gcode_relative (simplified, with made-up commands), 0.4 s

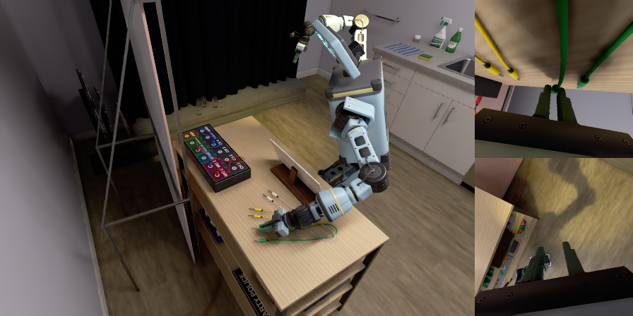R 443 -370 360, 25 0 -97, 1 -100 1, 33. L 290 751 36, 77 20 -60, -24 97 1, 13. Base. Camera 126 1455 1086, 28 -70 -66, -93 -37 0

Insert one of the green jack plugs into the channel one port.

T2 G91 G1 X21.7 Y-28.5 Z49.7 A-2.0 B9.6 C-16.4 S0.2
